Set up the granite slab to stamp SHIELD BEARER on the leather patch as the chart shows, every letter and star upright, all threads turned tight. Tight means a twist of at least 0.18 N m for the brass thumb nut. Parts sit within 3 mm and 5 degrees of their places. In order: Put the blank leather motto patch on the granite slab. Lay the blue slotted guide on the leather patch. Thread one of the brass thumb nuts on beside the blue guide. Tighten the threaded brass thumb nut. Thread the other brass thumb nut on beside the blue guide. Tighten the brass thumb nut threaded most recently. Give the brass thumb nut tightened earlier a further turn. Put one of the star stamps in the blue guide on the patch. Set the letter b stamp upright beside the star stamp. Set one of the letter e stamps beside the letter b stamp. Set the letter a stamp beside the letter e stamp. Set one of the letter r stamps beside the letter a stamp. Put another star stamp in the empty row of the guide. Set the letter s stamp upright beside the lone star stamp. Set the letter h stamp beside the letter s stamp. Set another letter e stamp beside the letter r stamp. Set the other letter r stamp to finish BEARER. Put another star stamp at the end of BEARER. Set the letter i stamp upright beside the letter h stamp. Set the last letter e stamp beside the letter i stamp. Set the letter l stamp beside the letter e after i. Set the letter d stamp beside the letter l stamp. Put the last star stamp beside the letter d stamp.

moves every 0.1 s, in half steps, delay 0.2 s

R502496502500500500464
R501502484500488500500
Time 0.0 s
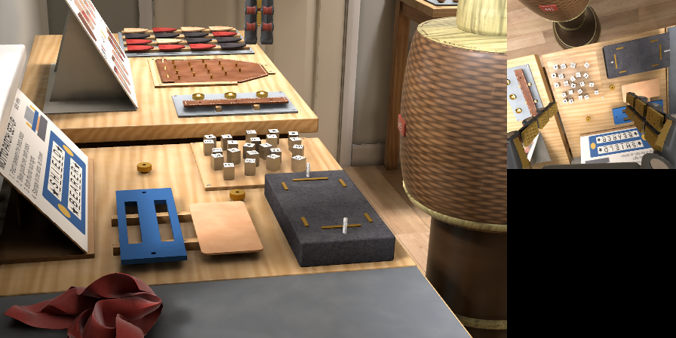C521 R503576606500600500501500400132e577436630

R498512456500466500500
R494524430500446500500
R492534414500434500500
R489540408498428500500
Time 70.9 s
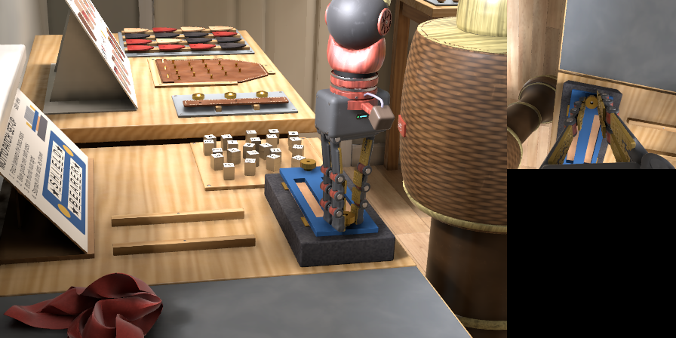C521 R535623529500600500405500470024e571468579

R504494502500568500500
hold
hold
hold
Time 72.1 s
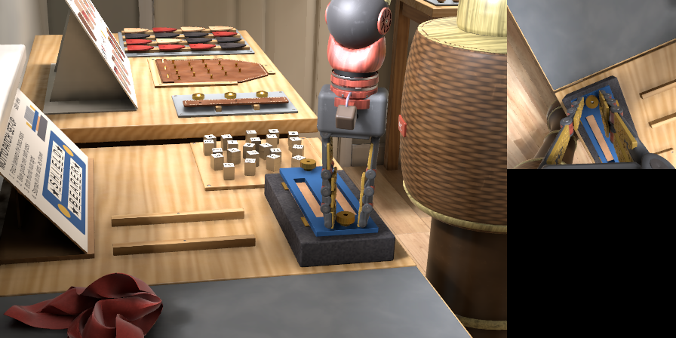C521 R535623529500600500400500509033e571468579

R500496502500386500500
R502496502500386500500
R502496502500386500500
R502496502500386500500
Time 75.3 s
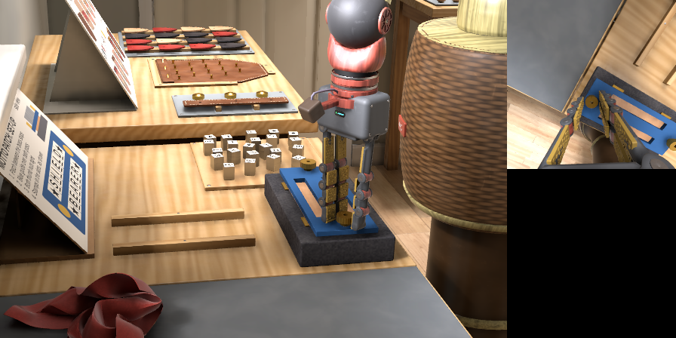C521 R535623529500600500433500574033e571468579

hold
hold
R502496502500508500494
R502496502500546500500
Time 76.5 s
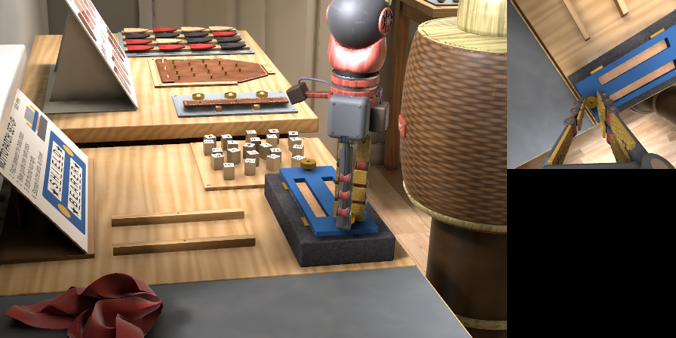C521 R535623529500600500542500591024e571468579

R502496506500614500500
R504496506500614500500
R504496506500614500500
R504496506502614500500
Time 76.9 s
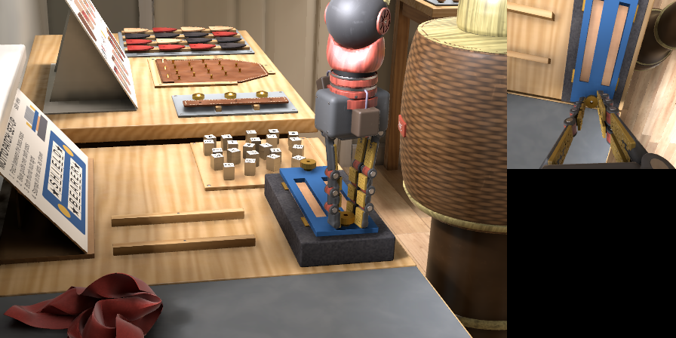C521 R535623528500600500598500520024e571468579

R504496506502614500500
R506496506500614500500
R506496504500614500500
R506496504500614500500
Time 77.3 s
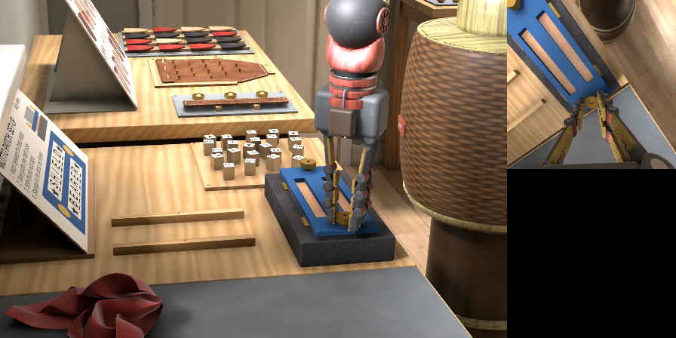C521 R534623529500600500586500449024e571468579

R506496504500614498500
R506496504500614498500
R506496502500614498500
R506496502500614500500
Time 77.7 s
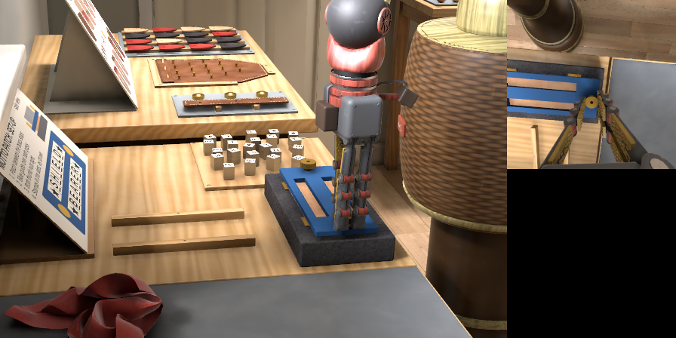C521 R534623529499600500520500402024e571468579

R506496502500614500500
R506496502500614500500
R504496502500614500500
R504496500500614500500
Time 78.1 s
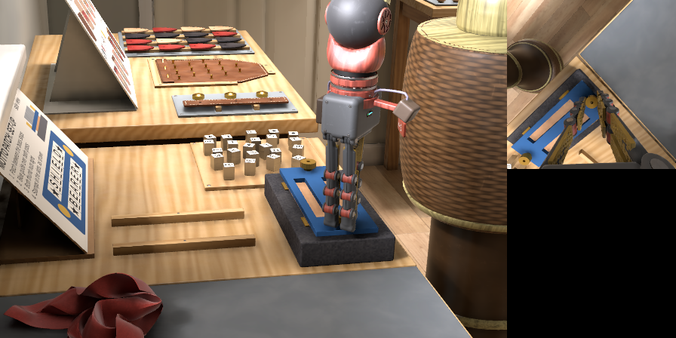C521 R535623529499600500440500420024e571468579

R504496500500614500510
R504496500500614500509
R504494500498606500500
R504494502498566500500
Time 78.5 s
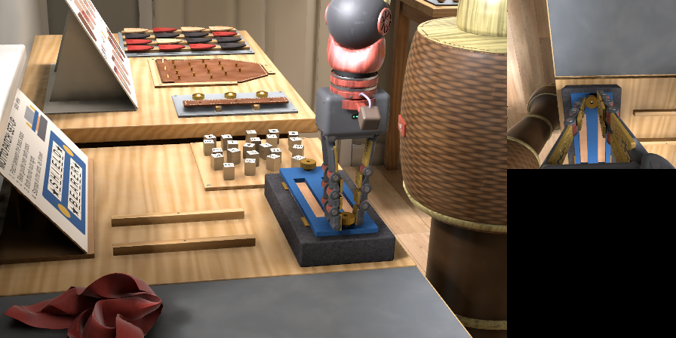C521 R535623529500600500400500491024e571468579

R502496502500524500500
hold
R500496500500500500500
R502496502
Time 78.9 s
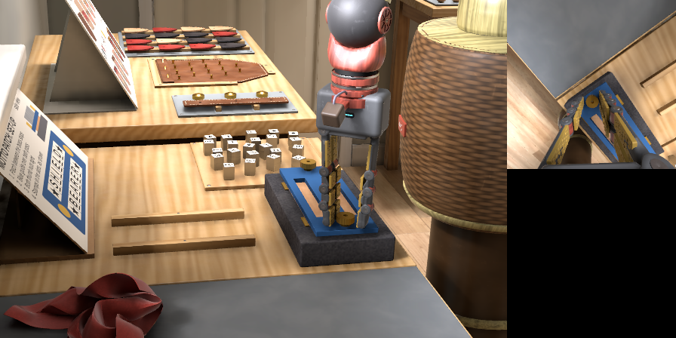C521 R535623529500600500408500540033e571468579

hold
hold
hold
R502496502500454500500
R502496502500406500500
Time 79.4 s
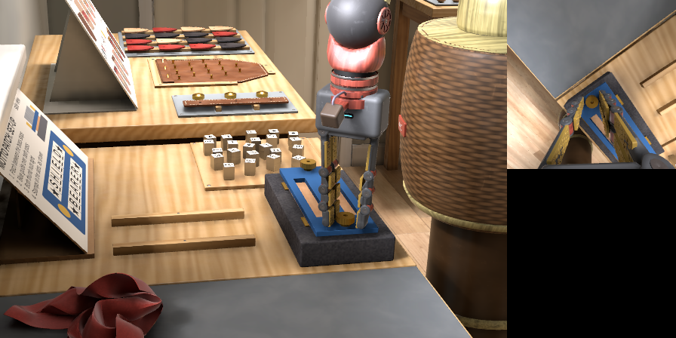C521 R535623529500600500408500540033e571468579

R502496502500388500500
R502496502500386500500
R502496502500386500500
R500496502500386500500
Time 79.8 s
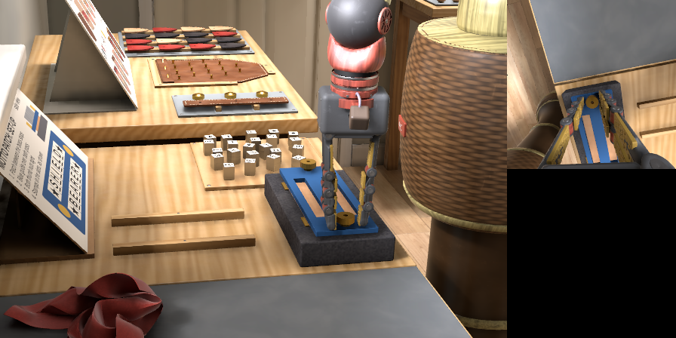C521 R535623529500600500403500478033e571468579

R500496502500386498500
R502496502500386498500
R502496502500386500500
R502496502498386500500
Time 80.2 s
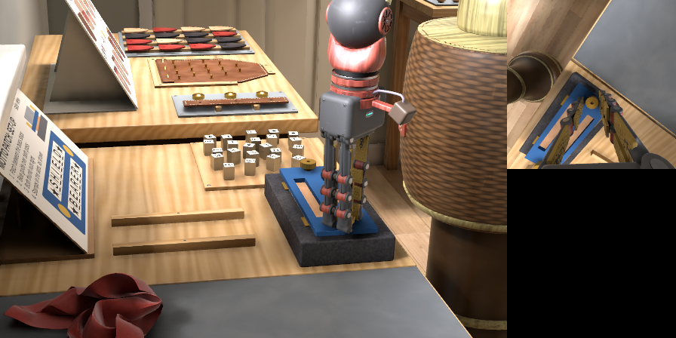C521 R535623529500600500443500418033e571468579

R502496502500386500500
R502498502500388500500
R502498502500388500500
R500496502500386500500
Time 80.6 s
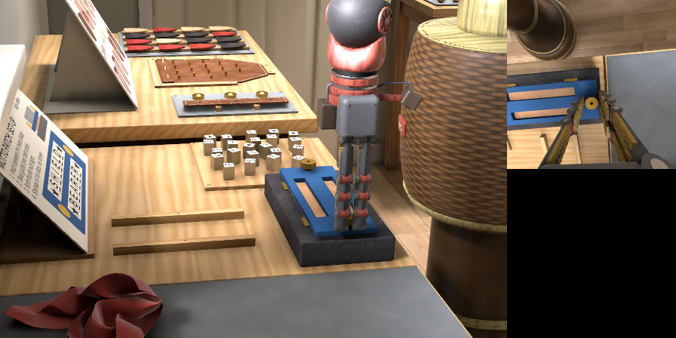C521 R535623529500600500523500403033e571468579

R500496502500386500500
R502496502500386500500
R502496502500386500500
R502496502500386500500
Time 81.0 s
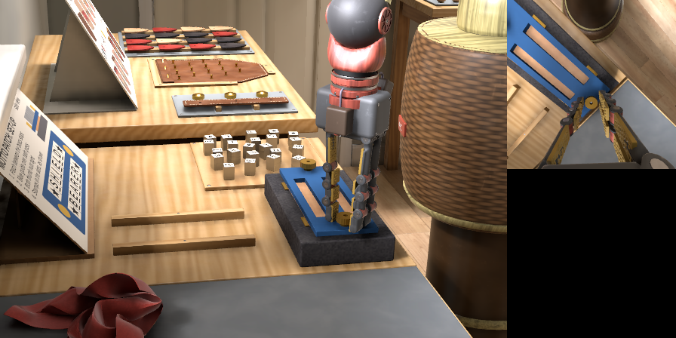C521 R535623529500600500592500461033e571468579

R502496502500386500500
R502496502500386500500
R502496502500386500500
R502496502500386500500
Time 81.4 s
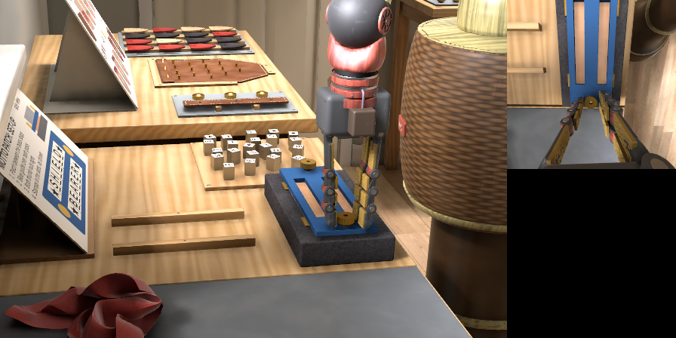C521 R535623529500600500595500533033e571468579

R502498502500386500500
R502498502500386500500
R502496502500388500500
R502496502500388500500
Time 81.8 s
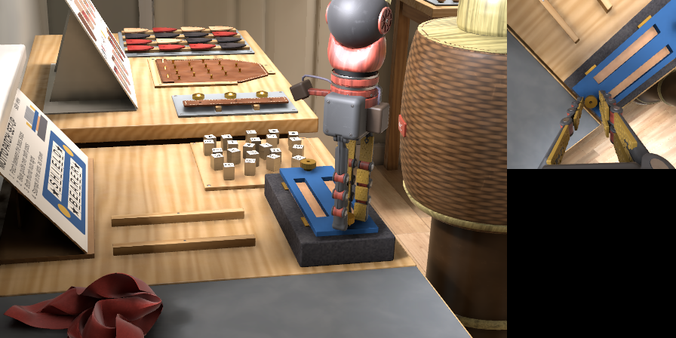C521 R535623529500600500539500592033e571468579

R502496502500386500500
R502496502500394498500
R502496502500432500500
R500496502500474500500
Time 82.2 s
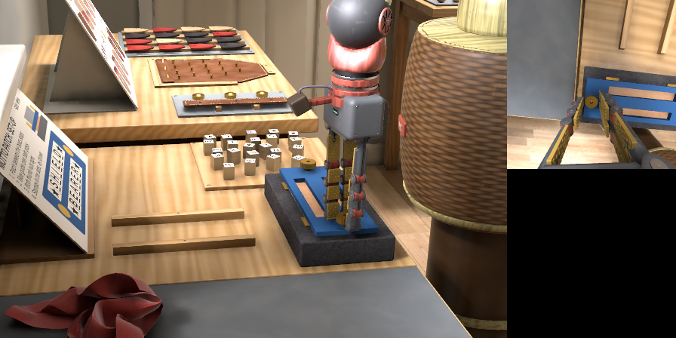C521 R535623529500600500449500586033e571468579

R502496502
R502496502500502500487
hold
R502496502
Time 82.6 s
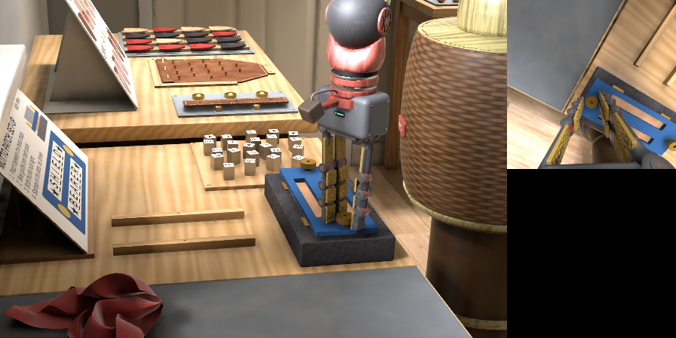C521 R535623529500600500432500574033e571468579

hold
hold
hold
hold
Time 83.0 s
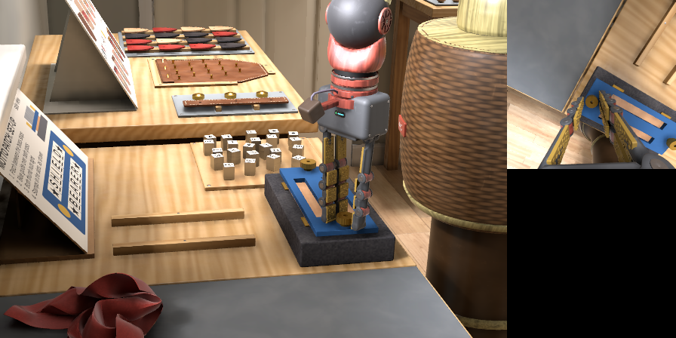C521 R535623529500600501433500574032e571468579

hold
R502496502498506500500
R502496502498546500494
R502496502500588500500
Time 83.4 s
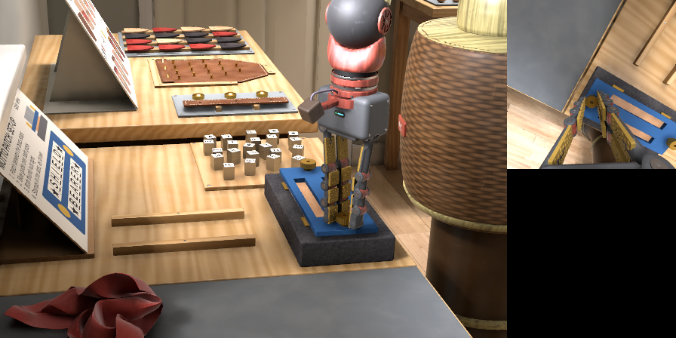C521 R535623529500600501433500574024e571468579

R502496502500610500500
R502496502500614500500
R502496502500614500500
R502496504500614500500
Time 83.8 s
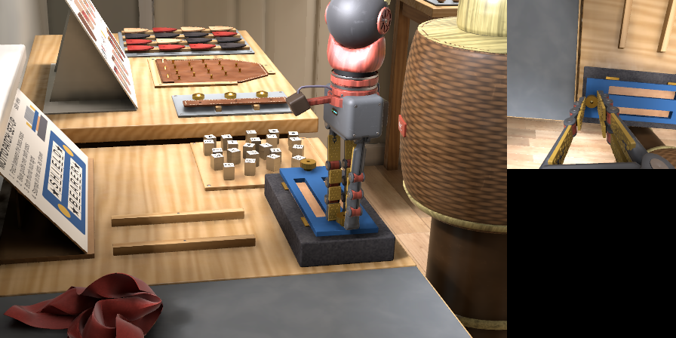C521 R535623529500600500480500598024e571468579

R502496504500614500500
R502496504502614500500
R502496504502614500500
R502496506500614500500
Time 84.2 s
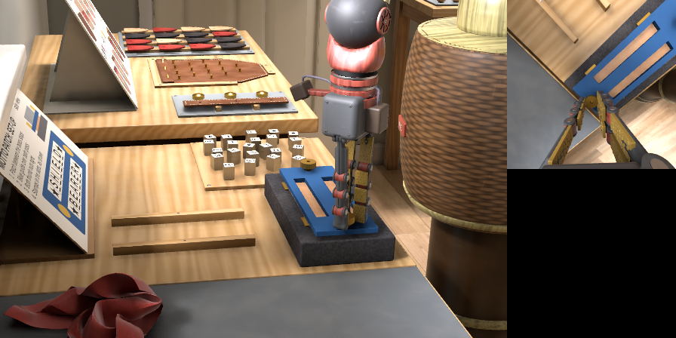C521 R535623529500600500560500580024e571468579

R504496506500614500500
R504496506502614500500
R504496506502614500500
R506496506502614500500
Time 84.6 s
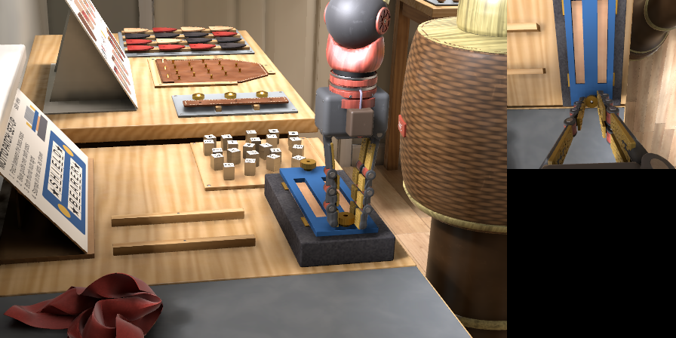C521 R535623528500600499600500509024e571468579

R506496504500614500500
R506496504500612500500
R506496504500612500500
R506496504500614500500
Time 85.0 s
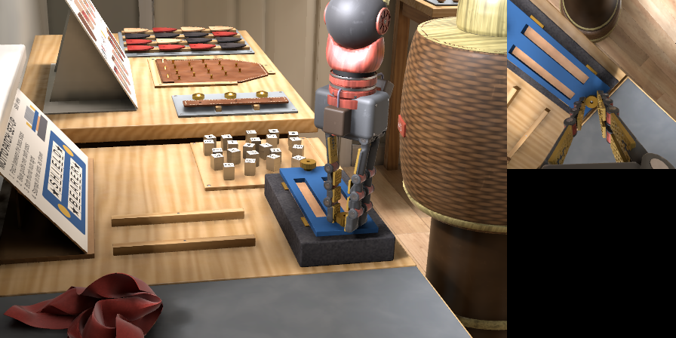C521 R534623529500600500573500432024e571468579

R506496504500614500500
R506496502500614498500
R506496502500614498500
R506496502500614500500
